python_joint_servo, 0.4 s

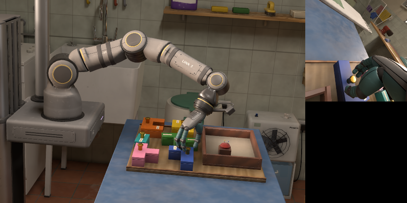R joints -13 63 -46 60 9 88 118, 506 -172 69, 0 0 -100, -77 -64 0, 33, tips 13 17 104, 18 62 105, 3 62 105. Torso joints 574. Base. Camera 495 -1647 657, -7 95 -29, 99 9 6
arm.servo_j([-0.221, 1.107, -0.805, 1.053, 0.156, 1.529, 2.053])
arm.gripper.move(0.033)
arm.move_thumb(0.013, 0.017, 0.104)
arm.move_index(0.018, 0.062, 0.105)
arm.move_middle(0.003, 0.062, 0.105)
torso.move(0.574)
base.move(0.000, 0.000, 0.000)

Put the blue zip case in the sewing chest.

arm.servo_j([-0.219, 1.122, -0.799, 1.055, 0.161, 1.514, 2.061])
arm.move_middle(0.003, 0.063, 0.105)
